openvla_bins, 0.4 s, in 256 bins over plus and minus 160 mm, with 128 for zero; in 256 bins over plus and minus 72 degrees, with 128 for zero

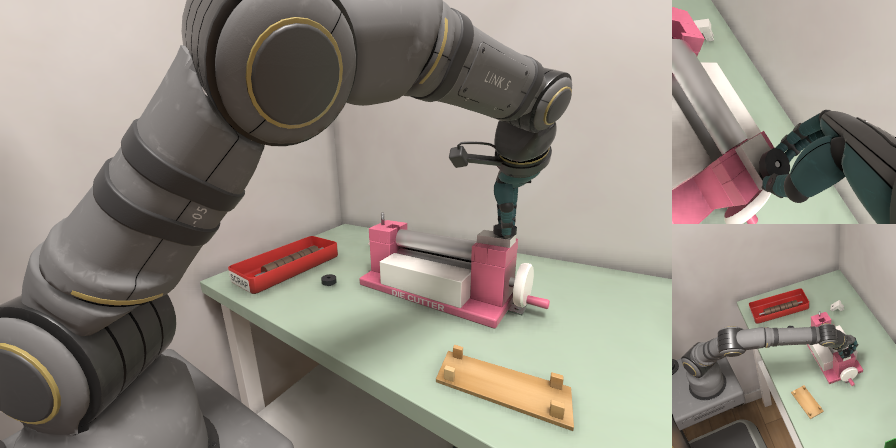R 274 4 506, 8 96 28, 45 -29 85, 25, tips 11 20 104, 16 58 105, 3 57 105. Base. Camera 313, -8 -96 -28

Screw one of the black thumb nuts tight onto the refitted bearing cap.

127 128 128 128 129 128 32 128 128 128 128 128 128 128 128 128 128 128 128
